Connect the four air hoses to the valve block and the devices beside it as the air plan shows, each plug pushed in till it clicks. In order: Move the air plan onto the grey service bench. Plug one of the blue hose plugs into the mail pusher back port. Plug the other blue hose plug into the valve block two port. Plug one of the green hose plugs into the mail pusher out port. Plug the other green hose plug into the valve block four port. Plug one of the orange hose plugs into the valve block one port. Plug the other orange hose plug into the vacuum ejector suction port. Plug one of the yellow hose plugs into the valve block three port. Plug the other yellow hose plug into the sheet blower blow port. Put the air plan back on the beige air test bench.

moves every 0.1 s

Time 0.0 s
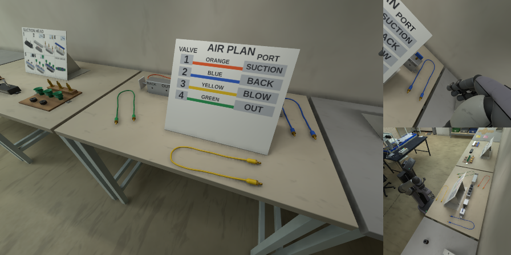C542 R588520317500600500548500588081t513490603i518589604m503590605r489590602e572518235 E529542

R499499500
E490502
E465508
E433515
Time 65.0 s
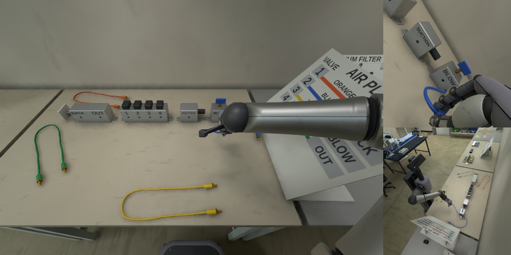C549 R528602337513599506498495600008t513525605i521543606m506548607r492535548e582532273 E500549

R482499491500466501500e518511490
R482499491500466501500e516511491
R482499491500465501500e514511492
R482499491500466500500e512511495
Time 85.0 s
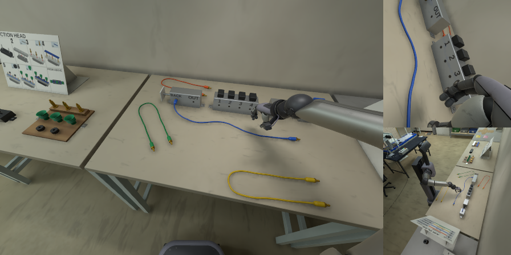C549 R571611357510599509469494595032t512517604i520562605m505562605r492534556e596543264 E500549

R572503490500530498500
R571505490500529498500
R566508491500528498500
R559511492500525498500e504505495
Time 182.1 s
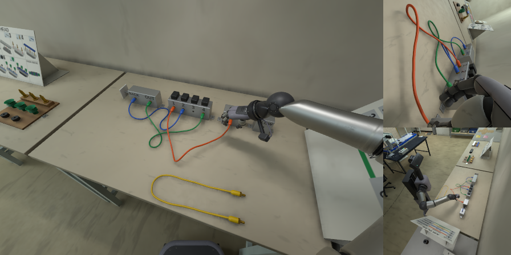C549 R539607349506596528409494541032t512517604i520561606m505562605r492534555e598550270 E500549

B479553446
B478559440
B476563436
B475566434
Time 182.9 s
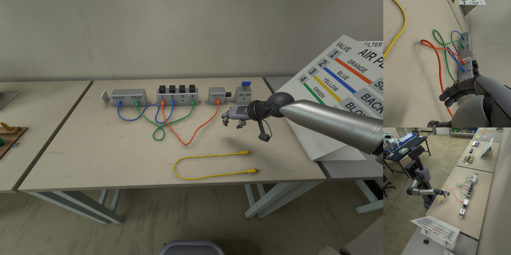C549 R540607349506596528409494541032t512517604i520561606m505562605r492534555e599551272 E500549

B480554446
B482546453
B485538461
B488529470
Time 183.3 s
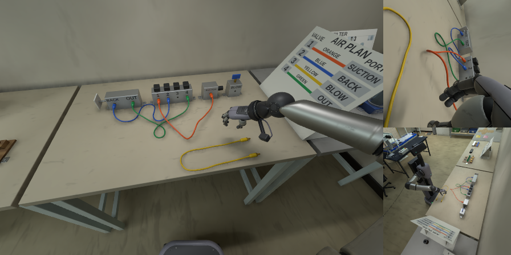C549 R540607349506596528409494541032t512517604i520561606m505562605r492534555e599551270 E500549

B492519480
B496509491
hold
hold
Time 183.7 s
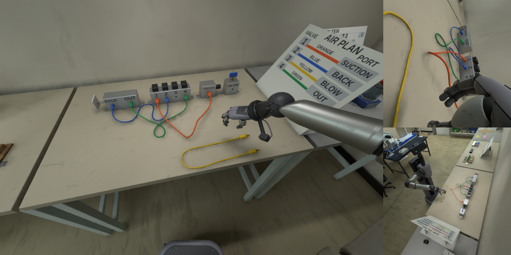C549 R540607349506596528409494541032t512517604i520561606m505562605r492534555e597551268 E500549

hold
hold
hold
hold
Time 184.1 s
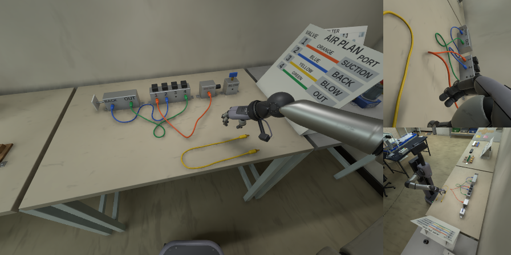C549 R540607349506596528409494541032t512517604i520561606m505562605r492534555e597551268 E500549

hold
R503501497499506500500
R507503493499512501500
R511505490498519501500
R515507487497524502500
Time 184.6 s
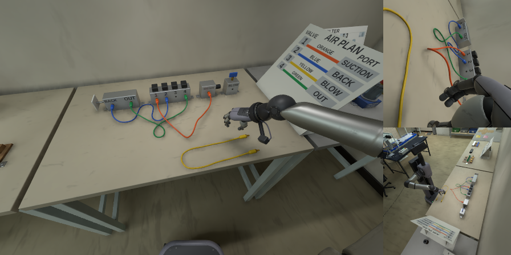C549 R541608348508596526412494548032t512517604i520561606m505562605r492534555e598549266 E500549

R517508486497527502500
R518509486497529502500e502488484
R518510486497529502500e504493485
R518510485497530503500
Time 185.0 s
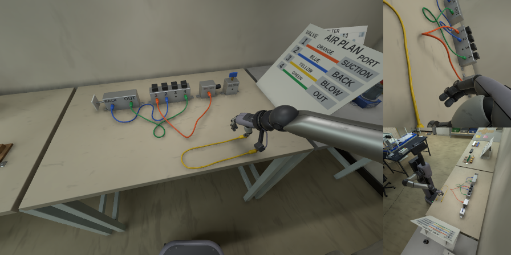C549 R548611343513597519433494574032t512517604i520561606m505562605r492534555e599545261 E500549

R519510485497530504500
R519510486498530504500
R518510487498529503500
R516510488499526503500
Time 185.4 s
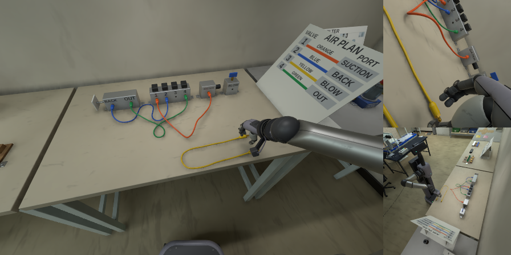C549 R553615339514598513457494590032t512517604i520561606m505562605r492534555e601547257 E500549

R514508489499521502500
R512507490499516502500
R508505493
hold
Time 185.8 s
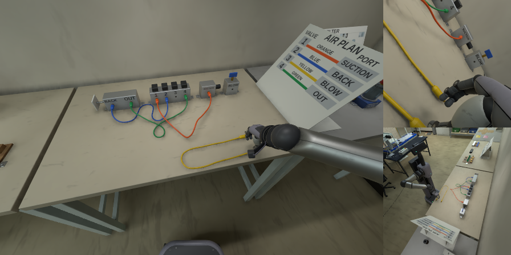C549 R558618335514599508479495598032t512517604i520561606m505562605r492534555e603551254 E500549

hold
hold
R498508495
R497516491500499499500
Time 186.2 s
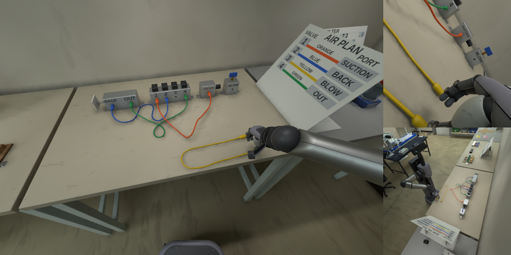C549 R559619334514599508481495598032t512517604i520561606m505562605r492534555e604551254 E500549

R496523489
R496525490
R497522494
R498518497
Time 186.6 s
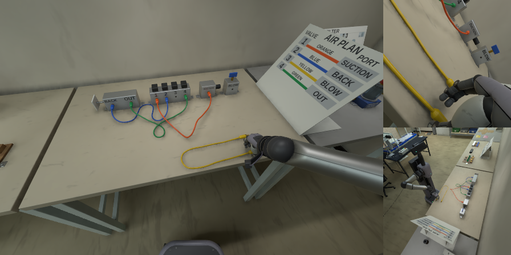C549 R558627331514599508480495598032t512517604i520561606m505562605r492534555e604555254 E500549

R499512499
R499506499
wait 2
Rt501500500
hold
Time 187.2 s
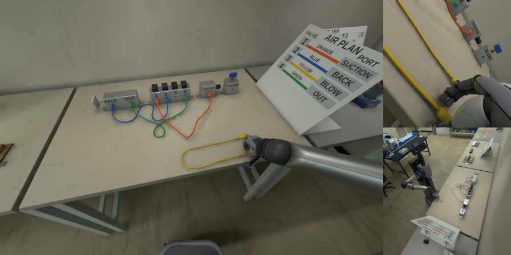C549 R558629331514599508480495598032t512518604i520561606m505562605r492534555e604555256 E500549

Rt501504500i500494500m500495500
hold
Ri500494500m500495500
Rt501504500i500494500m500495500
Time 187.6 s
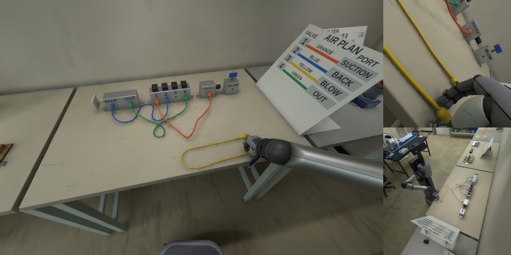C549 R558629331514599508480495598024t512519604i520555606m505557605r492534555e604555256 E500549

Rt501504500i500494500m500495500
Rt501505500i500494500m500495500
Rt501505500i500494500m500495500
Rt501505500i500494500m500495500
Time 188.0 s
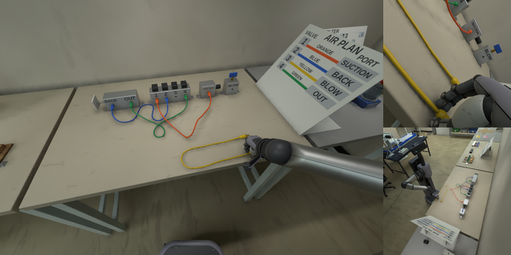C549 R558629331514599508480495598014t512523605i520549606m505551605r492534555e604555255 E500549

Rt500505500i500493500m500495500
Rt500505500i500493499m500494500
Rt500503499i499497499m500498499
Rt501509498i499496498m499495498r500500499
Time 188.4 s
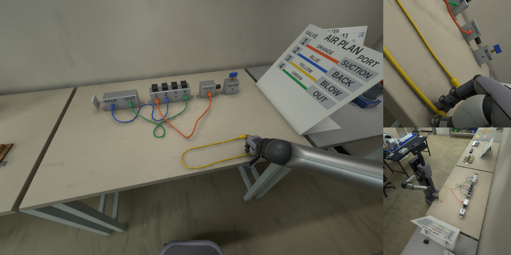C549 R558629331514599508480495598008t512525605i520544606m506549606r492534555e604555255 E500549

Rt501513496i498493497m499492496r500500497
hold
R500496500
R499486501r500500498
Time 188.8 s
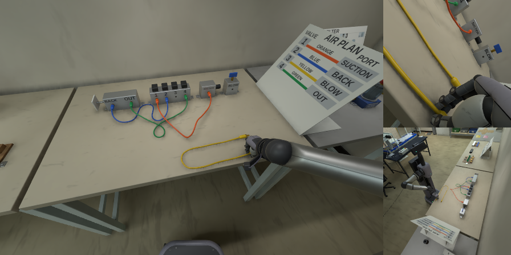C549 R558628331514599508480495598006t512526604i520542605m505548606r492534552e604555255 E500549

R499471501t501511497i499495498m500493497r500500498
R499456500t501508498i499497499m500495498r500500498e505501483
R498449499t501507498r500501498e507509482
R499450499e507514485
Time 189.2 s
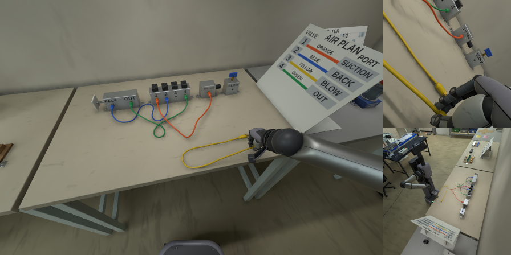C549 R558617331514599508480495598007t513526605i520543605m506548606r492534550e606555251 E500549

R499461499e505512491
R499476500
hold
R499496500
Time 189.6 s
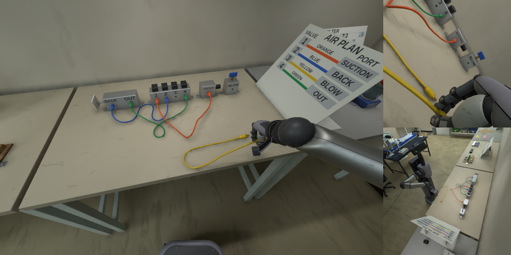C549 R558608331514599508480495598007t513526605i520542605m506548606r492535549e607558249 E500549

hold
hold
B501499501
B504496509
B511490523
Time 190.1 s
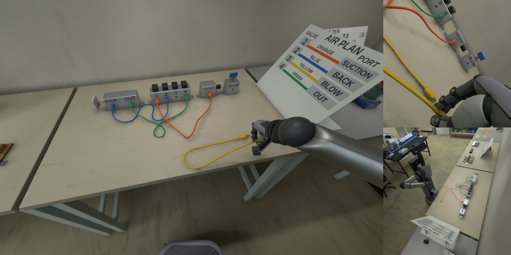C549 R558607331514599508480495598007t513526605i520542605m506548606r492535549e607558249 E500549

B519482539
B526475554
B531470565
B535468571
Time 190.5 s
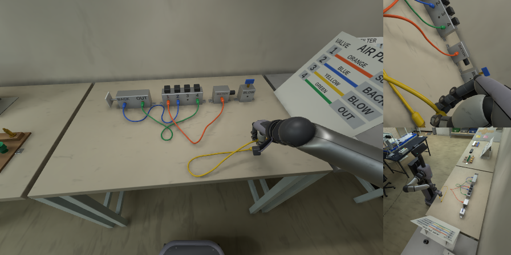C549 R558607331514599508480495598007t513526605i520542605m506548606r492535549e608558254 E500549

B536468573
B534469570
B530472563
B525477551
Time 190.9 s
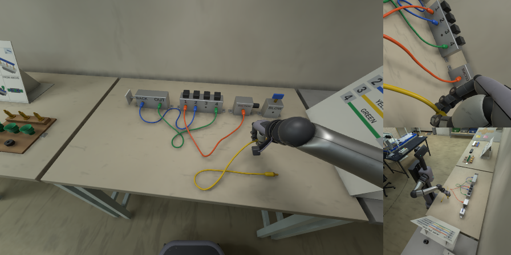C549 R558608331514599508480495598007t513526605i520542605m506548606r492535549e606558248 E500549

B518484537
B509491520
hold
hold
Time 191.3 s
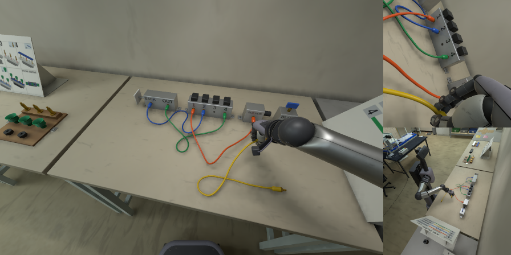C549 R557608331514599508480495598007t513526605i520542605m506548606r492535549e606557248 E500549

hold
hold
hold
hold
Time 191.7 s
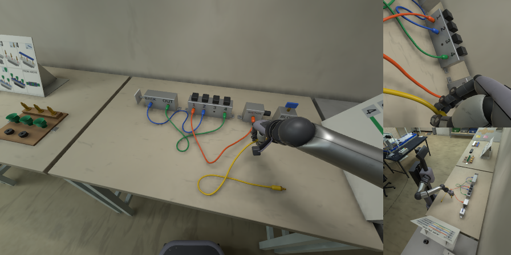C549 R558608331514599508480495598007t513526605i520542605m506548606r492535549e607558249 E500549

hold
R490500507500494500500
R481502515500486500500
R470504525500478500500
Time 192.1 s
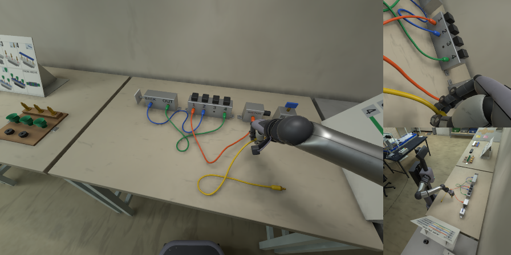C549 R556608333514599509475495597007t513526605i520542605m506548606r492535549e605555251 E500549

R462506531500472501500r500500501
R456506536500469501500t501509498
R454507538500467501500t501510498i499496499m499494498r500501499
R453506539500466501500t501511497e471496550
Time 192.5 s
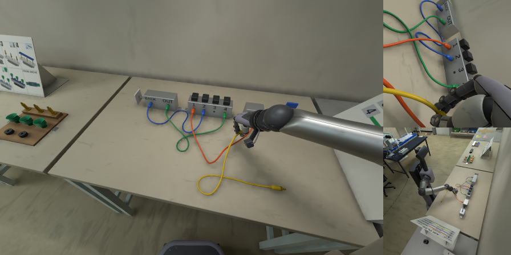C549 R545610342511599511450496586007t513526605i520542605m506548606r492535550e597546264 E500549

R452506540500465502500t501512497i499495498m499493497e472511551
R454508541500465502500t501514496i499494497m500492496r500501498e473525551
R457510542500465502500
R465513540500468502500
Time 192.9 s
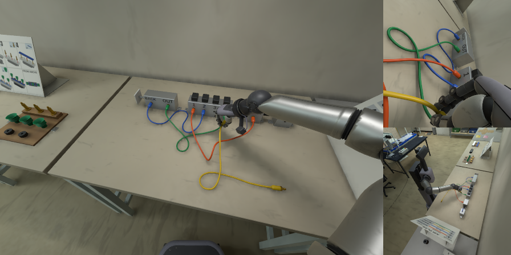C549 R529612356505599513418497558006t513526605i520542605m506548606r492536548e588551280 E500549

R475516537500472502500
R486517530500480502500
R494516523501488501500
R498511514501494500500
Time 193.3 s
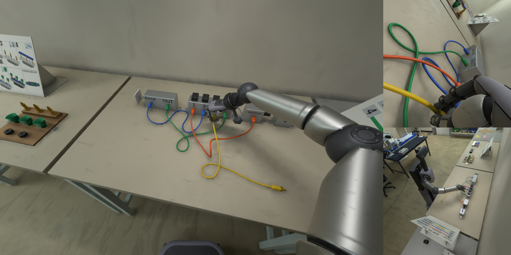C549 R523618367500599513406495535006t513526605i520542605m506548606r492536547e579561291 E500549

hold
Rt501512497i498495499m499493497
Rt500508498i499497499m499494498
Rt500507498i499497499m499495498r500499501
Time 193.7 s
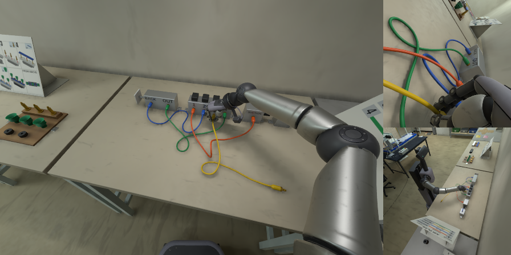C549 R523619369500599513406495533006t513526605i520542605m506548606r492536547e578563293 E500549

Rr500499502
hold
hold
R499498500504500499500
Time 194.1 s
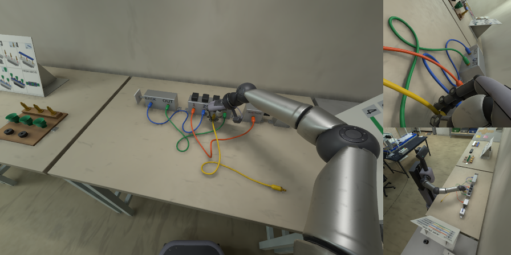C549 R523619369500599514406495533007t513525605i520542605m505548606r492535549e578563293 E500549

R499498501508499499500
R499498501511499498500
R499499501512499498500
R499500502509499498500
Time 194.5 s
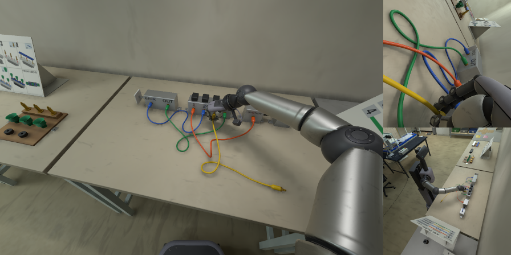C549 R523619370501598521405494532007t513525605i520542605m505548606r492535549e580562291 E500549

R500501503
R500502504
R500503505
R500503505
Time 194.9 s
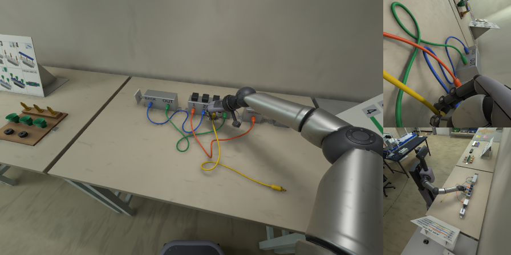C549 R523620371502596527405493531007t513525605i520542605m505548606r492535549e580562291 E500549

R500503504
R500501504
R500499503
R500497503
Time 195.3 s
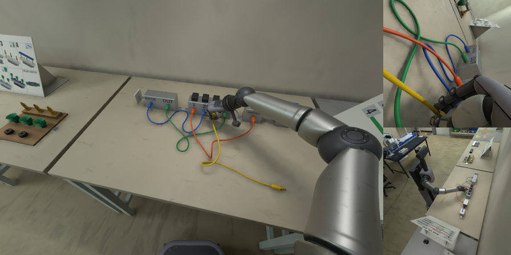C549 R524621373502596527405493531007t513525605i520542605m505548606r492535549e579563292 E500549

Rt500510498i499497499r500500501
Ri499496499m500494498
Rt500512497m500493497r500500499
Rt500513496i498495498
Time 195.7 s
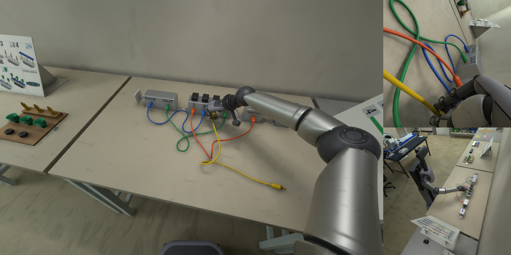C549 R524620373502596527405493531007t513525605i521542605m506548606r492535550e579563292 E500549

Rt500515496i498494498m499492496
Rr500501498
hold
R500499502t501522492i497491496m498488494
R501499503t503531486i495487493m498484491
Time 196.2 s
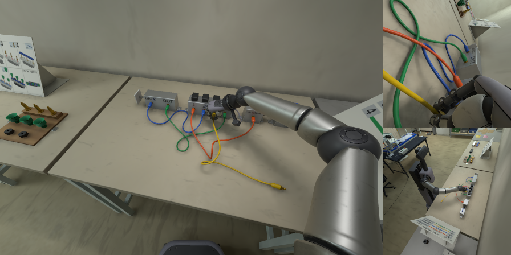C549 R524621373502596527405493531006t513526605i520541605m506548606r492536547e579563293 E500549

R502499505t503532485i495486493m498483491
R503499508t503531486
R504500511
R504501512
